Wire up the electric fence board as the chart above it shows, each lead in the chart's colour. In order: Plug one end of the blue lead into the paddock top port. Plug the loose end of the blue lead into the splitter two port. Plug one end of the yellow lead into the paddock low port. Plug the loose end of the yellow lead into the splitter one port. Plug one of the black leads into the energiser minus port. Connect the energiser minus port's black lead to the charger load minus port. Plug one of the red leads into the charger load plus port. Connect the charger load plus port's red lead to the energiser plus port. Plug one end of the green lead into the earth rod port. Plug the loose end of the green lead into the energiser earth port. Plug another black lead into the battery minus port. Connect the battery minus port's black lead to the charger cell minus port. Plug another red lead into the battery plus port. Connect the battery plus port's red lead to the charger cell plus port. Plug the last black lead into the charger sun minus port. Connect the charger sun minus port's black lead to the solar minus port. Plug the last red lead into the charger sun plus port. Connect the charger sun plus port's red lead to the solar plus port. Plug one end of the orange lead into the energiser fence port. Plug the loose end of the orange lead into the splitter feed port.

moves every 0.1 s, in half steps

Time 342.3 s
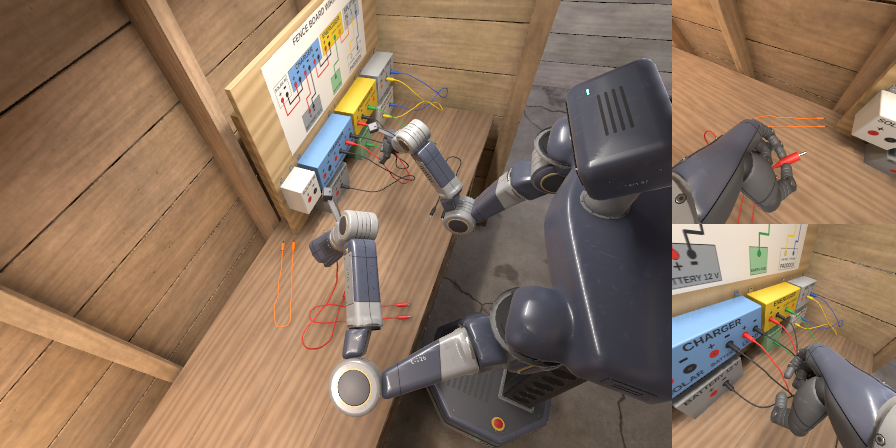C554 R507699458457590507516500599011t517529607i517565608m506543574r490540566l479539559e563717404 L467694376507582557590470532001t520466606i519444608m507455563r490457556l478458551e486664280

B500493501
B500482500
B500470500
B500459500
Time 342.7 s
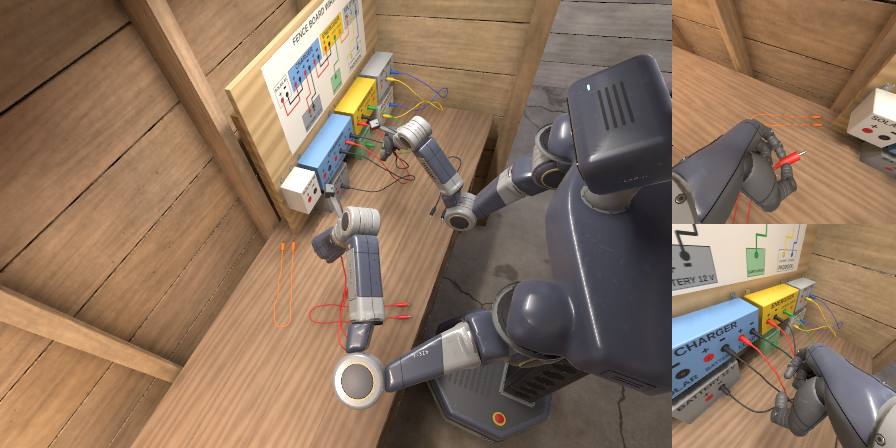C554 R509698463457590507516499599011t517529607i517565608m506543574r490540566l479539559e566717411 L470694380507582557590470531001t519466607i519444608m507455563r490457556l478458551e490664286

B500450500
B500443500
L503498499 B500439500
B500437500
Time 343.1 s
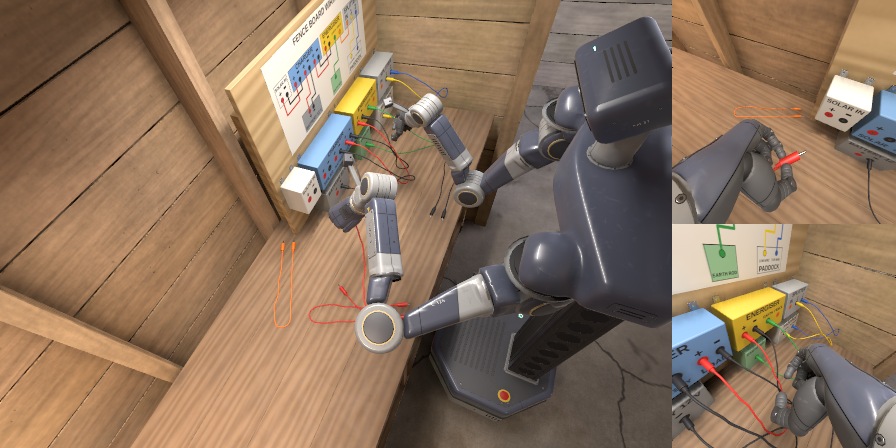C554 R521699486457590507516500599011t517529607i517565608m506543574r490540566l479539559e577717432 L481694404507582557590470532001t519466607i519444608m507455563r490457556l478458551e500664308

B500437500
B499438500
B499441500
B500447500
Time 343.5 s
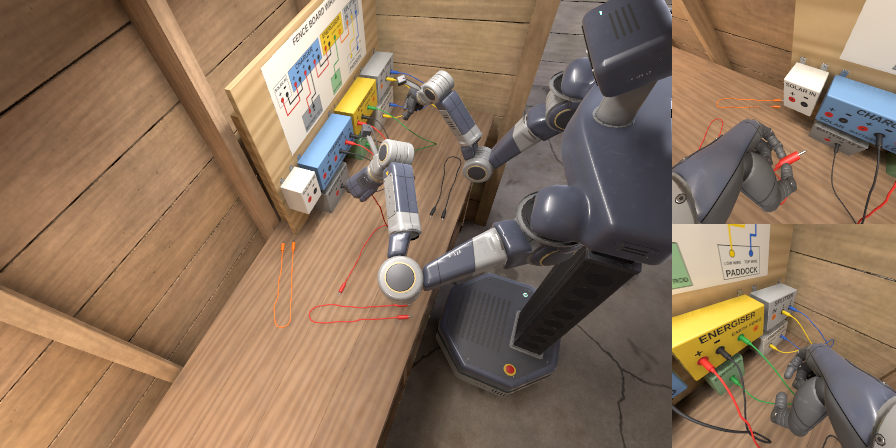C554 R533699510457590507516500599011t517529607i517565608m506543574r490540566l479539559e589717456 L493694428507582557590470532001t519466607i519444608m507455563r490457556l478458551e512664332

B500455500
B500464499
B500475500
B500486500
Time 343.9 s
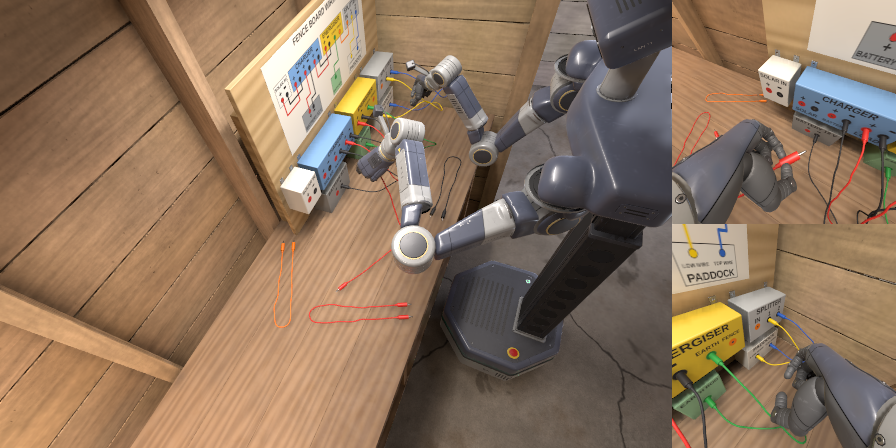C554 R540699526457590506516501599011t517529607i517565608m506543574r490540566l479539559e596717471 L500693443507582557590471532001t519466607i519444608m507455563r490457556l478458551e519664346

hold
hold
hold
hold
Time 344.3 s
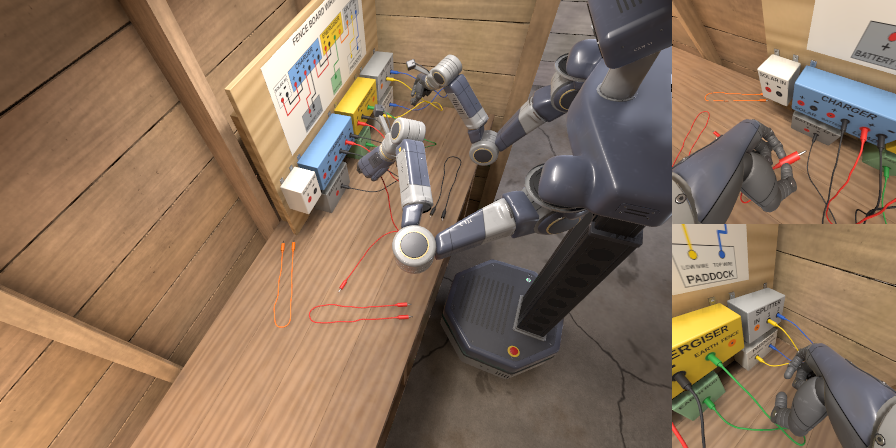C554 R540699525457590507516500599011t517529607i517565608m506543574r490540566l479539559e596717472 L500694443507582557590470532001t519466607i519444608m507455563r490457556l478458551e520664347

R505500504500500500500
hold
hold
hold
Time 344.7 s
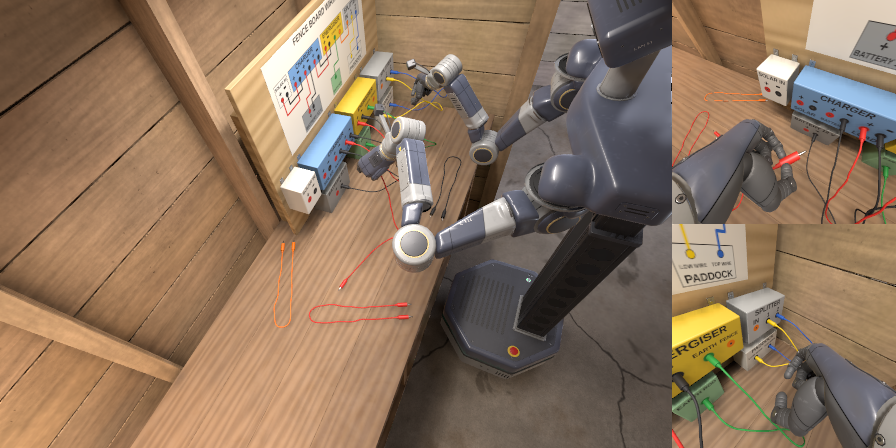C554 R541699526457590507516500599011t517529607i517565608m506543574r490540566l479539559e596717472 L501694444507582557590470532001t519466607i519444608m507455563r490457556l478458551e520664347

hold
hold
hold
hold
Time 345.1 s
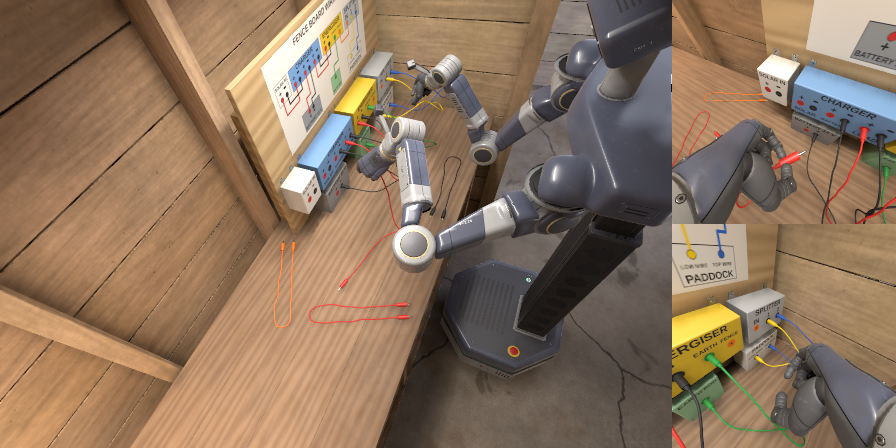C554 R540699526457590507516500599011t517529607i517565608m506543574r490540566l479539559e596717472 L500694443507582557590470532001t519466607i519444608m507455563r490457556l478458551e520664347

hold
hold
Lt500494497i501505498
hold
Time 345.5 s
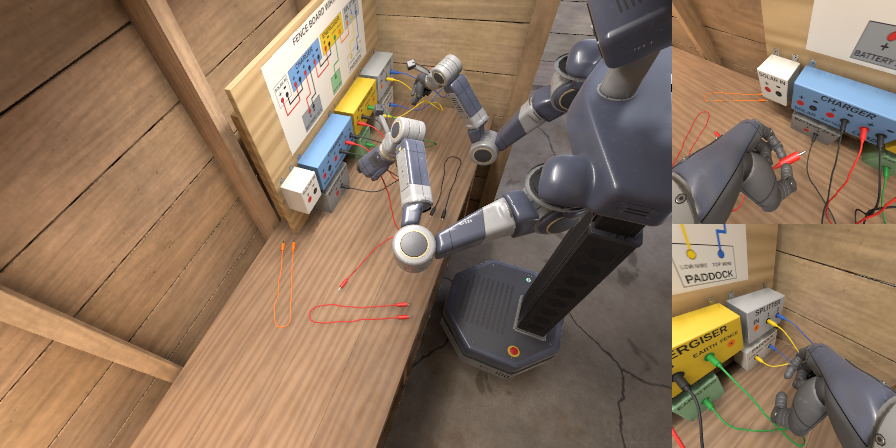C554 R540699526457590507516500599011t517529607i517565608m506543574r490540566l479539559e596717472 L501694443507582557590470532001t519466607i519443608m507455563r490457556l478458551e520664347

L502500501501492498500
L499500504501482496500
L494512509503470493500
L489526511506462491500
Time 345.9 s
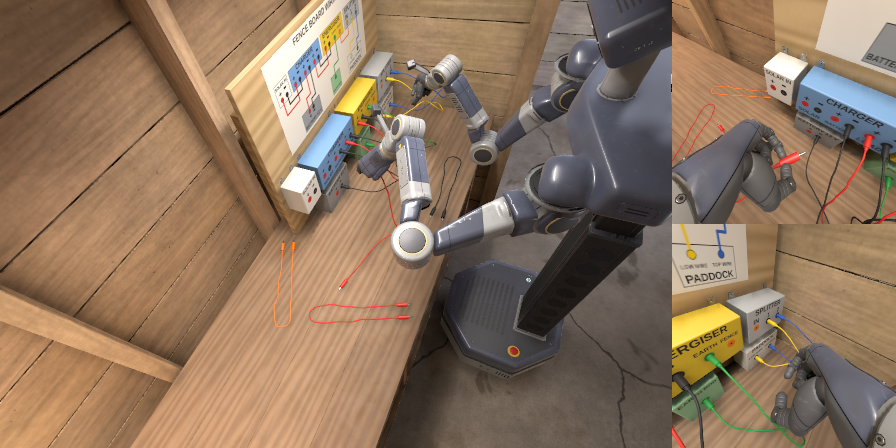C554 R540699526457590507516500599011t517529607i517565608m506543574r490540566l479539559e596717472 L499695444502581559584467542001t519466606i519443608m507455563r490457556l478458551e519665351

L485544516506454490500e497520544
L481556520506448490500e498524547
L480562522508446490500e502534553
L480566522510448491500e507540548
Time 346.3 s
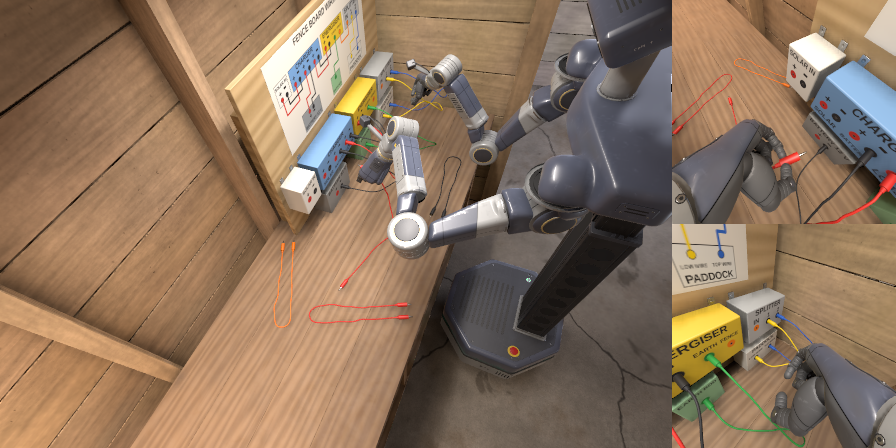C554 R540699526457590507516500599011t517529607i517565608m506543574r490540566l479539559e596717472 L494706449486578561561458568001t519466606i519443608m507455563r490457556l478458551e519671361

L482584519509460493500e510544539
L484608513505474498500e514552523
L483622510504484500500t500494497i501507496e517556516
L478622513503490499500t500492496i501508495e520554519
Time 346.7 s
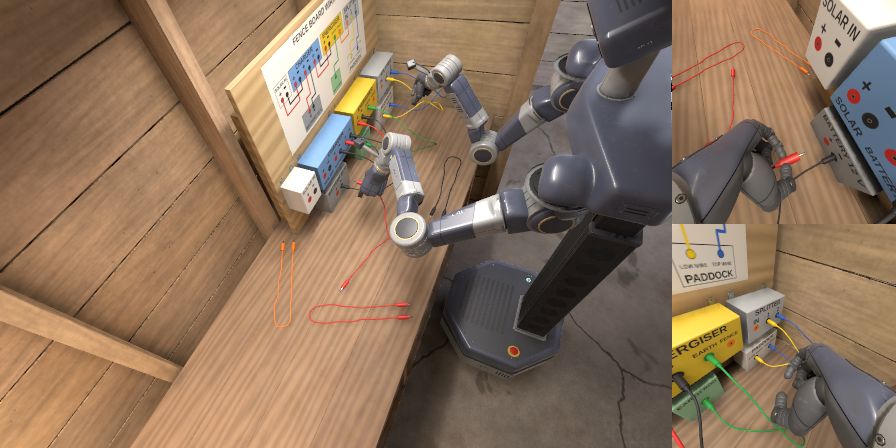C554 R541699526457590507516500599011t517529607i517565608m506543574r490540566l479539559e596717472 L490728452475576560543453577001t519466606i519443608m507455563r490457556l478458551e522682367

L465602516503494499500t500491496i501509495e517538526
L454578523502496501500t501490495i502509495e513522538
L452548524502496501500t501489494i502510494e509508542
L457526521i502511493
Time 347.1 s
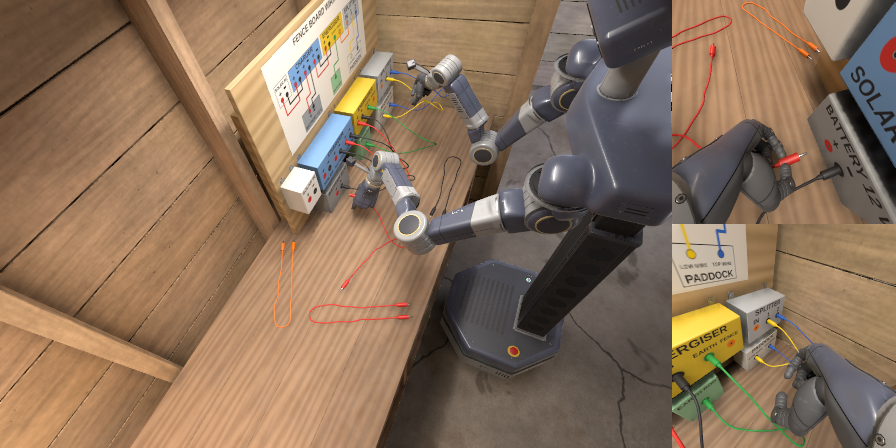C554 R540699526457590507516500599011t517529607i517565608m506543574r490540566l479539559e596717472 L480747457472575560539452578001t518465606i519444608m507455563r490457556l478458551e525687374

L468510515t502489494
L482502508500498500500
L492498503t501490495i502510494
L497498501t500493497i501507496
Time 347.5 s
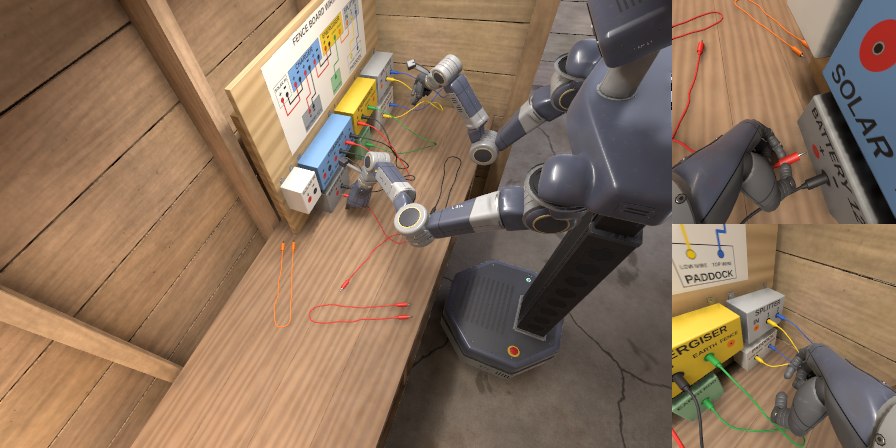C554 R541699526457590507516500599011t517529607i517565608m506543574r490540566l479539559e596717472 L475748459472575560538452579001t519465606i519444608m507455563r490457556l478458551e526687378

Lt500495498i501505497
hold
hold
L497498503498504495500
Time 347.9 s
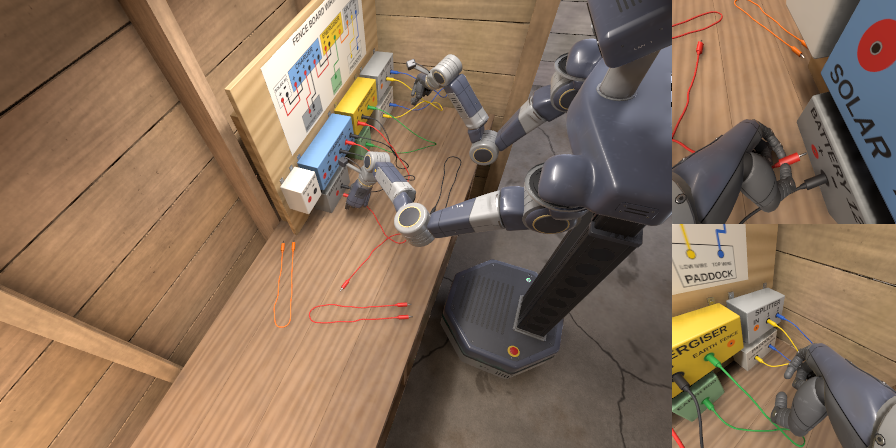C554 R540699526457590507516500599011t517529607i517565608m506543574r490540566l479539559e596717472 L475748459472575560538452579001t518465606i518443608m507455563r490457556l478458551e526687379

L493498508497508492500
L491498507498506495500
L491498505
L490496503
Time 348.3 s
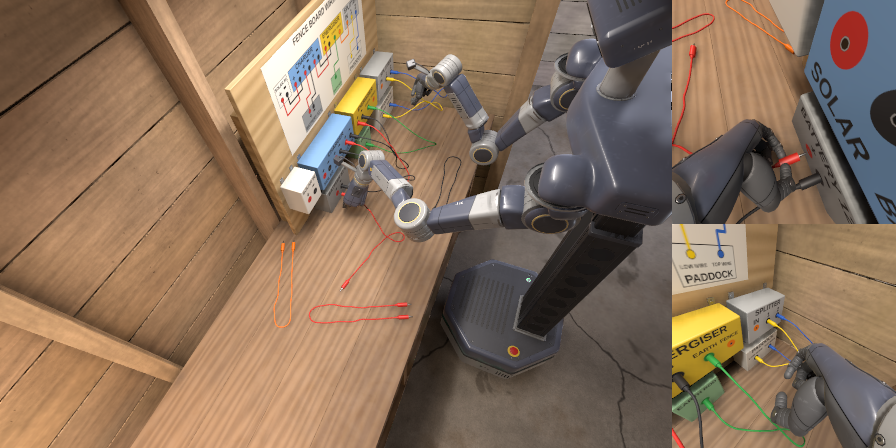C554 R540699526457590507516500599011t517529607i517565608m506543574r490540566l479539559e596717472 L473749461477577559539451578001t518465606i518443608m507455563r490457556l478458551e526686382

L491496501500500500500
L494496500
L494496500
Li501506497
